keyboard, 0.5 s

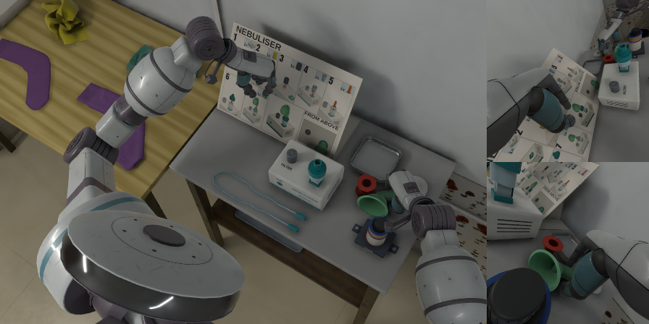R 290 1414 632, -9 98 19, -7 -20 98, 23, tips 21 28 153, 22 89 155, 9 54 93. L -69 1213 877, 0 100 0, -99 0 -12, 5, tips 21 -40 153, 24 -76 155, 9 -54 93. Base. Camera 2220, -8 88 47, 100 9 0

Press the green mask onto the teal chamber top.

R> d2 r5 s1 x8 thumb 0 6 0 index 1 -5 0
